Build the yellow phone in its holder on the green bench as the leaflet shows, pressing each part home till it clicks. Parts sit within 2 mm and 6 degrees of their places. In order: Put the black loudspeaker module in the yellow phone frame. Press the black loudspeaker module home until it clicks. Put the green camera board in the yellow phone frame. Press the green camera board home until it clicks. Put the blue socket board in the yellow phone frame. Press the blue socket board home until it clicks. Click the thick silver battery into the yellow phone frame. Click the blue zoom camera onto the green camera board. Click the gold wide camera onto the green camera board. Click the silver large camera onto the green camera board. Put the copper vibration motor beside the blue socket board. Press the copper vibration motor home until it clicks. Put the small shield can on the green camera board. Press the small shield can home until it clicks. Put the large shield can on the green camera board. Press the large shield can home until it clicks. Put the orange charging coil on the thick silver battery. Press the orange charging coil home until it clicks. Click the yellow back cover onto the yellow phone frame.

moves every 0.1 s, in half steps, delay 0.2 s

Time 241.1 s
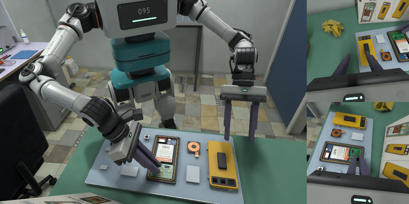C539 R495637332554584490481500402011e400580385 L561625348488579439402501520062e594591457

hold
hold
R494504500
R490508500
R492510500
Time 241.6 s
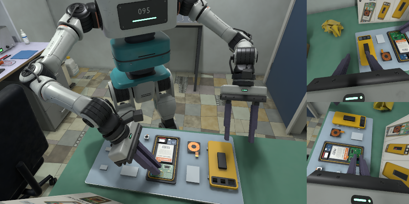C539 R495637332554584490481500402011e399580385 L561626348488579439402500520062e594591457

R498510500
R500512502
R498514502
R498516504
